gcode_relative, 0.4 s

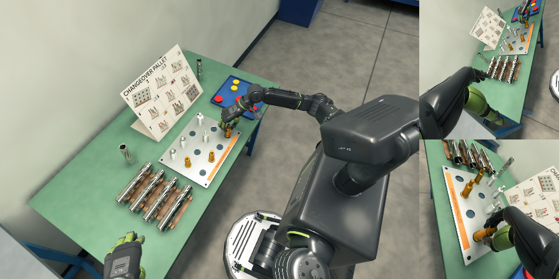R 451 -267 79, 1 1 -100, 72 69 2, 16, tips 14 33 124, 24 63 125, 7 65 125, -10 43 56, -22 42 51. L 371 386 338, 0 -1 -100, -71 71 -1, 96, tips 15 12 123, 21 -106 124, 4 -106 125, -13 -107 122, -28 -104 102. Base. Camera 194 352 977, 28 -48 -83, -86 -50 0

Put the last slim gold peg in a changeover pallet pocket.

T1 G91 G1 X-0.5 Y0.1 Z-9.8 A0.0 B-0.2 C0.0 S1.3
